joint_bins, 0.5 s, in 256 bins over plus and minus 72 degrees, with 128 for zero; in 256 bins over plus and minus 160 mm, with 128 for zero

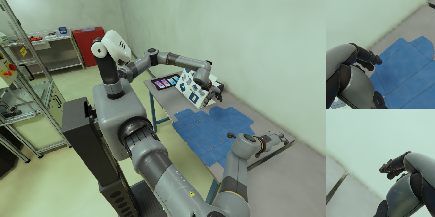R joints 12 97 -35 123 3 -37 89, 593 -357 1153, 47 -13 -87, 88 3 47, 96, tips 17 -13 122, 29 106 123, 6 107 125, -18 107 121. L joints 87 50 -76 93 -117 70 -114, 605 26 1148, 0 0 -100, -100 0 0, 96, tips 17 13 122, 29 -106 123, 6 -107 125, -18 -107 121. Torso joints 790. Base. Camera 23 -527 1737, 30 70 -64, 90 -43 -5

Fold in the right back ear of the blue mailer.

135 84 136 110 144 105 80 255 128 128 128 128 128 128 128 128 128 128 128 128 128 128 128 128 128 128 128 255 128 128 128 128 128 128 128 128 128 128 128 128 128 128 128 128
